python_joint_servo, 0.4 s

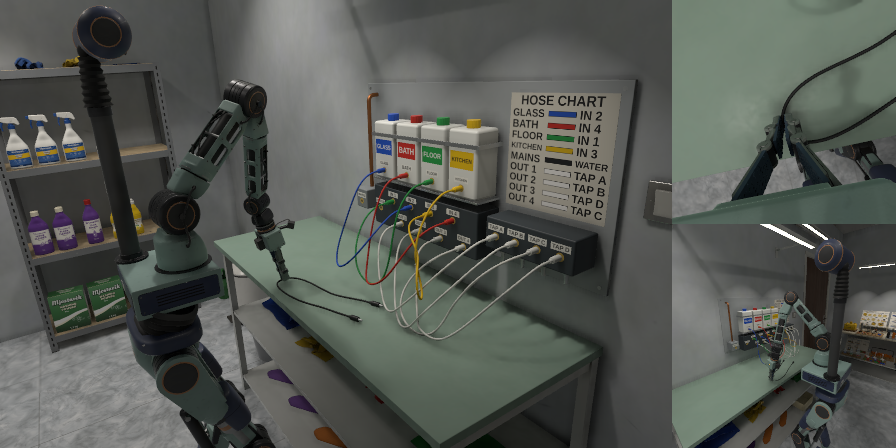R joints -5 38 25 136 77 -21 -55, 383 152 35, 24 0 -97, 0 -100 0, 5. Torso joints 399. Base. Camera -203 -1215 700, 48 82 -32, 85 -53 -6
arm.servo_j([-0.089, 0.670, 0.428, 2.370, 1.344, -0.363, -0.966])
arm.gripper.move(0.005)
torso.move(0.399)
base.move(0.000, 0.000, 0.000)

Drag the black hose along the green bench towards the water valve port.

arm.servo_j([-0.235, 0.747, 0.485, 2.177, 1.724, -0.481, -1.065])
arm.gripper.move(0.000)
